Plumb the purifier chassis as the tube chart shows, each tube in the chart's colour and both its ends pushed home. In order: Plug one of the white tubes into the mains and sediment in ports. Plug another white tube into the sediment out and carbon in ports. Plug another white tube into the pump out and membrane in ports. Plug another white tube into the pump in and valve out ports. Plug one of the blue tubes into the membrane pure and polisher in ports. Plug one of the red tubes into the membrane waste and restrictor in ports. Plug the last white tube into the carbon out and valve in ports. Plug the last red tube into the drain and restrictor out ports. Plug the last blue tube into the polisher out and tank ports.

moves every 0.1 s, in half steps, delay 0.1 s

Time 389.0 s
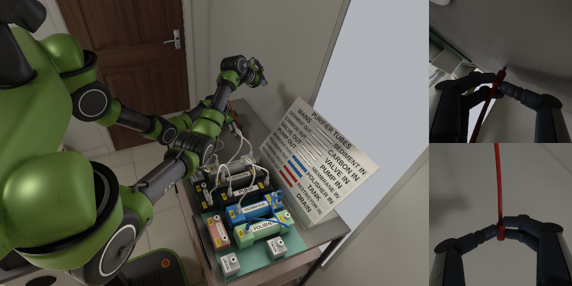C544 R551626490537522590441431541005t500489626i512511630m488512631e487631372 L540719487555559441540543581000t500507626i512485632m488500626e447670439

R497502428514506525500t500514491m500485490 L499426493i500524485m500510493
R494502401517506535500i500486492 L502396483503502498500m500510493
R488504377522506541500 L506378462509504495500
R487504363524506544500t500516489i500485491m500483489 L512372437515506493500
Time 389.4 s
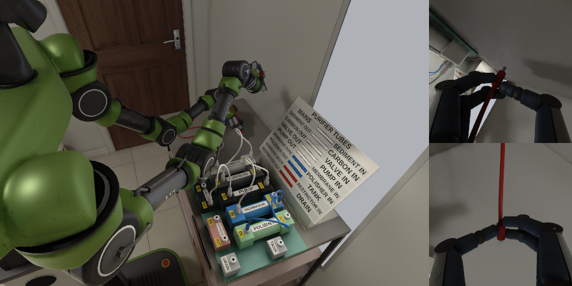C544 R551627477537521591454419537005t500489626i512511630m488512631e488643365 L541705485555559442541542581000t500506626i512485632m488502626e446671437

R484506355526506546500t500518486i500483489m500481487 L514372418517506492500
R486508351526506546500t500520484i500481487m500479485 L514374408518506491500
R484510350526504546500m500479486 L515376402521506491500
R482510350526504546500t500519486 L514380398523506490500
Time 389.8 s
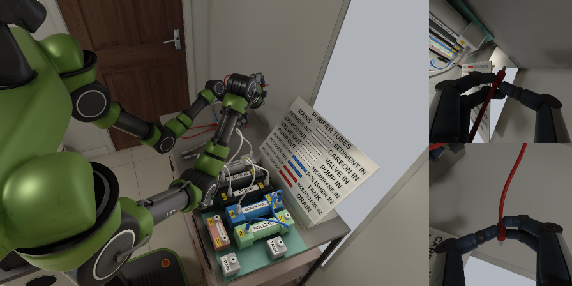C544 R549628455536517592477406526004t500491624i512511630m488512631e490658352 L543686473556563446545531584000t500506626i512485632m488502626e446675430

R479512349527504545500 L515384392523506490500
R477514350526504543500 L514388388521506488500
R474518350526504543500 L515394382521506488500
R473520351525504542500 L515398379521506488500
